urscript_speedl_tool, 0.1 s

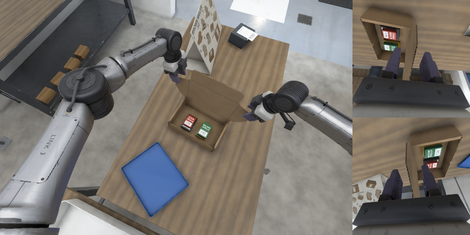R 299 583 260, -22 97 14, -52 0 -85, 40. L 11 584 437, 22 97 -14, 52 0 85, 40. Base. Head 3 68. Camera 1618, 0 93 38, 100 0 0

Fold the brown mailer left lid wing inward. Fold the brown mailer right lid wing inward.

speedl(in_tool([0.000, 0.003, 0.109, 0.00, 0.00, 0.00]), a=5) # right
rq_move(146) # right
speedl(in_tool([0.001, 0.001, 0.109, 0.00, 0.00, 0.00]), a=5) # left
rq_move(147) # left
set_base([0.000, 0.000, 0.00])
set_head([0.00, 0.00])
